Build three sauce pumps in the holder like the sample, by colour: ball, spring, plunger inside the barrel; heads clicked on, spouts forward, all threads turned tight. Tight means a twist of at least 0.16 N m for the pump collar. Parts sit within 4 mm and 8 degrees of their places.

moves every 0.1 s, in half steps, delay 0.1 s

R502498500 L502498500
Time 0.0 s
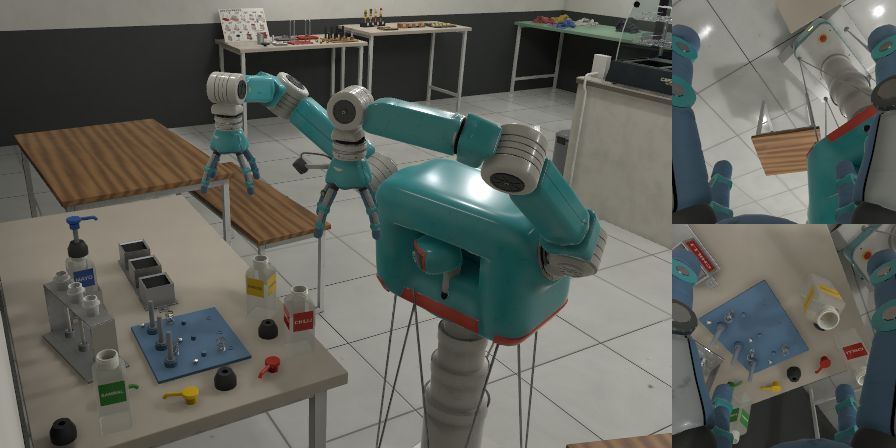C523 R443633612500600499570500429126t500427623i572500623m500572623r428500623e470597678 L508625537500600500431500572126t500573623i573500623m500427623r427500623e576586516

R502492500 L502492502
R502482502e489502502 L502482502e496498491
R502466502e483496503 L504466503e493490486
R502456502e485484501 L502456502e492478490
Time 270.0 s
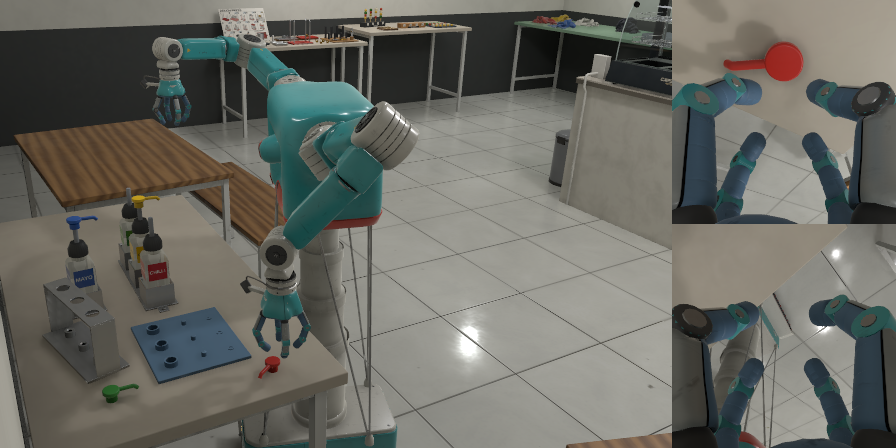C523 R376636761500600500585500553049t500469623i531500623m500531623r469500623e431590807 L476693538499600500477500597045t500529623i529500623m500471623r471500623e523584538

hold
hold
L495502503
L491510506500498500500
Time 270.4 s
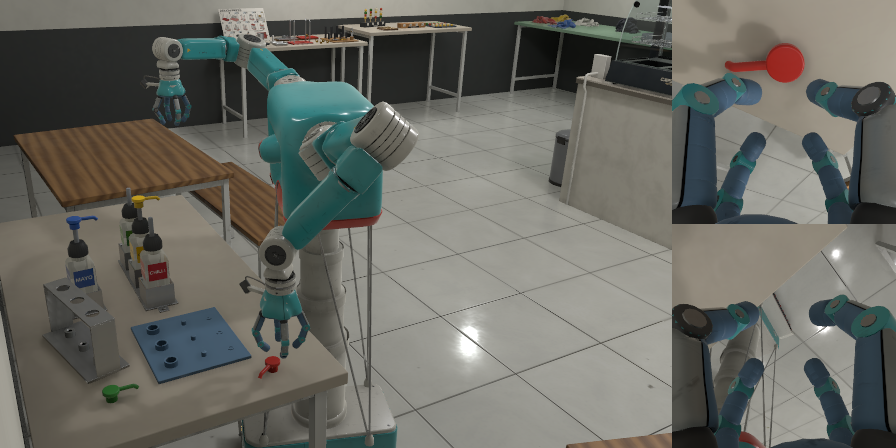C523 R376636761500600500585500553049t500469623i531500623m500531623r469500623e431590807 L476693538499600500477500597045t500529623i529500623m500471623r471500623e523584538

L482522511
L477532514500498498500
L481536513
L490534508500498500500t500495500i497500500m500505500r504500500
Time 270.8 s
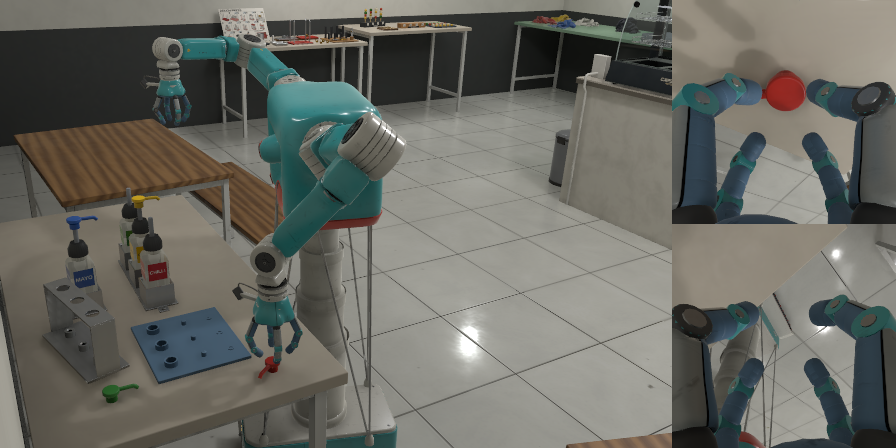C523 R376636761500600500585500553049t500469623i531500623m500531623r469500623e431590807 L471699541500600500475500597045t500529623i529500623m500471623r471500623e518588535

L497528504t500494500i496500500m500506500r505500500
L500518500t500494500i496500500
L500508500t500494500i496500500m500506500r505500500
Lt500494500i496500500m500506500r505500500
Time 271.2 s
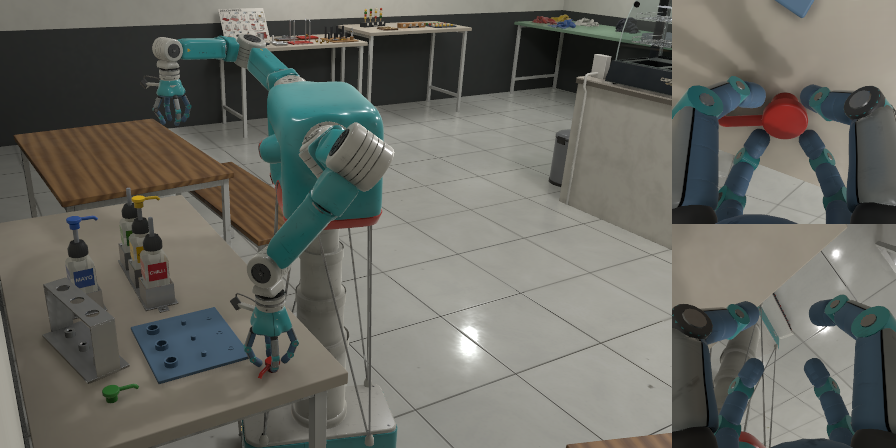C523 R376636761500600500585500553049t500469623i531500623m500531623r469500623e431590807 L470704542500600500475500597034t500524623i526500623m500476624r475500623e512592532

L502498500t500494500i496500500m500506500r505500500
Lt500499499i496500500m500502499r505500500
Lt500500499i496500500m500501499r500500499
Li496500500r500500499
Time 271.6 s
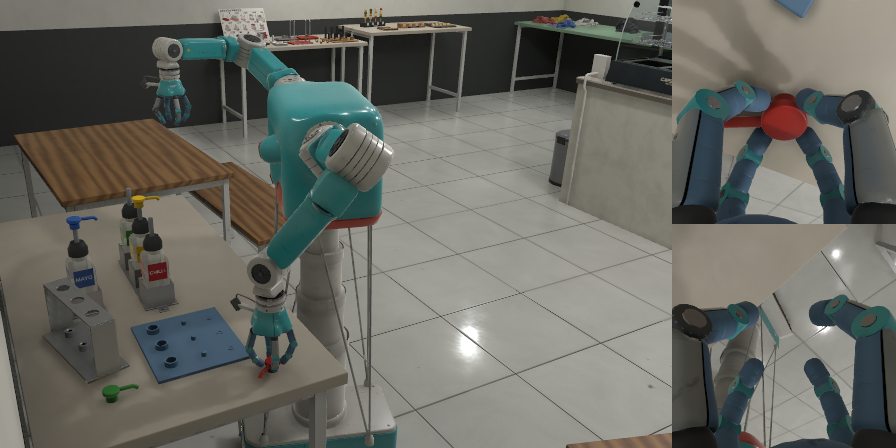C523 R376636761500600500585500553049t500469623i531500623m500531623r469500623e431590807 L471704542500600500475500597029t500521624i521500623m500479624r478500624e512592532

L500496500i495500500
L500484500t500494498i494500498m500509497r509500497
L500472502t500484492i481500489m500523488r523500489
L492462509500492500500t500480489i474500483m500529482r530500483
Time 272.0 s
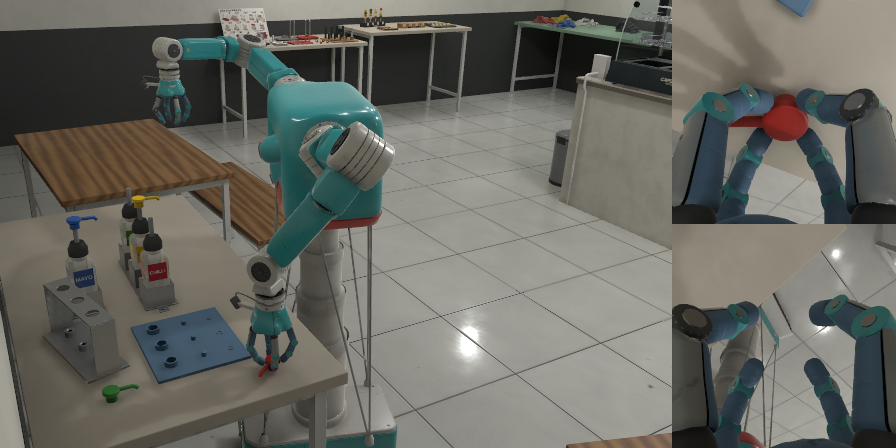C523 R376636761500600500585500553049t500469623i531500623m500531623r469500623e431590807 L471702542500600500475500597027t500520623i519500623m500479623r478500623e513591532

L480456518500482500500m500528483
L462452535500464500500i476500485
L445450550500446502500r527500484
L433448558500436502500
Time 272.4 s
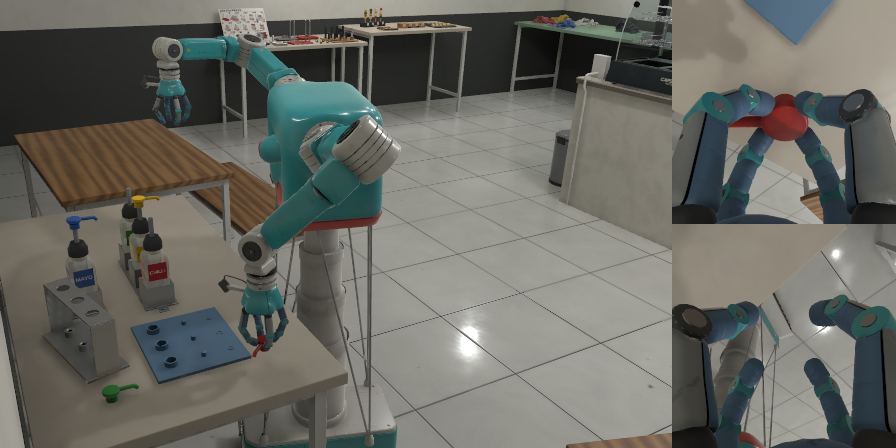C523 R376636761500600500585500553049t500469623i531500623m500531623r469500623e431590807 L465693547500600500456500590024t500519622i518500622m500481623r480500622e515589534

L428444563500432500500
L428444565500432500500t500481489i474500483m499528482r529500482
L428444565500432502500t500478487i471500480m499532479r532500479
L428444565500430502500t500476485i468500477m499534476r535500476
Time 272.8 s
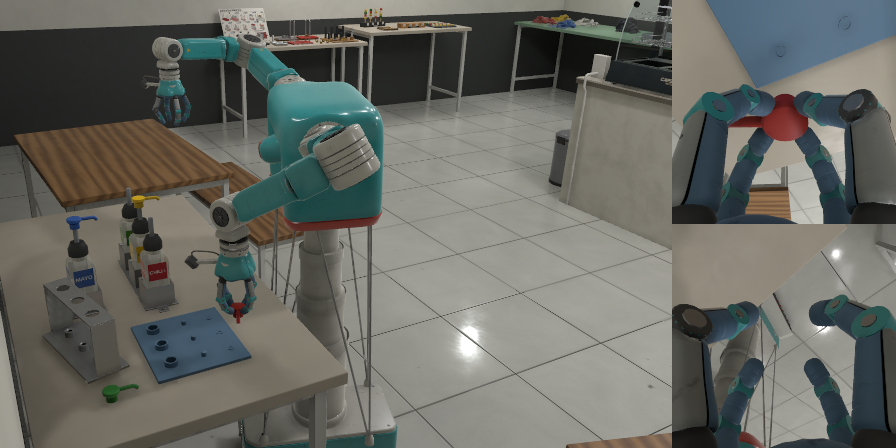C523 R376636761500600500585500553049t500469623i531500623m500531623r469500623e431590807 L450682561500600500419500558024t500519622i518500622m500481623r480500622e507592531

L428444565502430500500t500479487i471500480m499531479r532500479
L428446565502430500500t500476485i468500477m499534476r534500476e410506503
L430444566500430500500t500475484i467500475m499535474r536500474e406498510
L430444566500432502500m499535474e407496516
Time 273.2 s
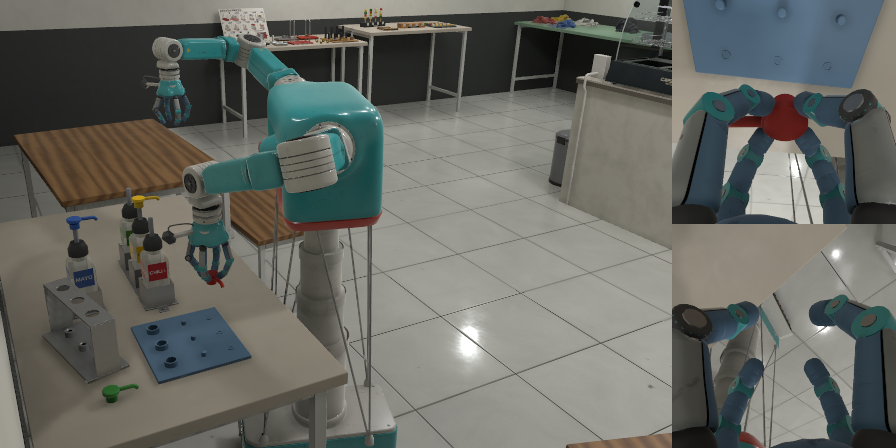C523 R376636761500600500585500553049t500469623i531500623m500531623r469500623e431590807 L434670575500600501401500510024t500518622i517500622m500481622r480500622e490594530

L430444566500430502500m499535474e406494524
L428444565500430500500t500478487i470500479m499533478r533500478
L428444565500430500500t500477486i469500477m499534476r534500476
L428444565500430502500t500478487i470500479m499533478r533500478
